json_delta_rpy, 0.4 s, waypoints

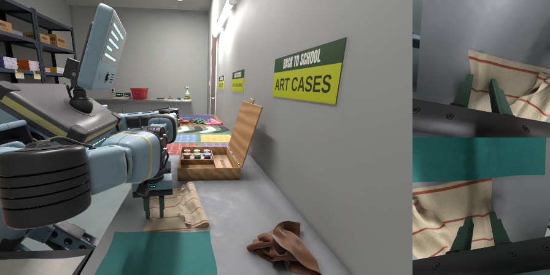R 411 -160 17, 0 8 -100, -99 -12 -1, 30. L 394 -23 17, 2 -6 -100, 99 12 1, 30. Base. Camera 524 -751 398, 7 97 -23, 100 -6 2

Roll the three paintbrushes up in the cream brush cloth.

{"right": {"position": {"x": 0.2, "y": 0.0, "z": -3.4}}, "left": {"position": {"x": 0.1, "y": 0.1, "z": -3.6}}, "base": {"forward": 0.1, "left": 0.1, "turn_left": 0.0}}
